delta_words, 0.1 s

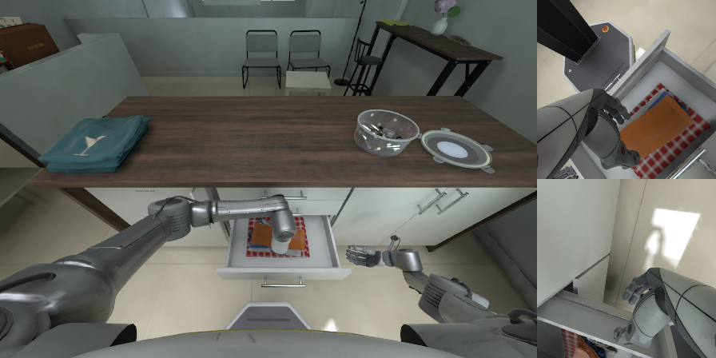R 408 910 320, -91 17 38, 16 99 -7, 52, tips 13 17 134, 25 85 135, 6 85 135, -11 85 131. L 41 754 328, 12 74 67, 14 -68 72, 59, tips 12 -13 134, 24 -89 135, 6 -89 136, -11 -89 131. Base. Head 0 49. Camera 1379, 0 75 66, 100 0 0

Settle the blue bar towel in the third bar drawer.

R right 0 close 1t500499500i500501501 L right 22 down 20 away 3 tipnear 1 ccw 2 open 1t500500500i500500500m500500500r500500500 B500500500 E500500
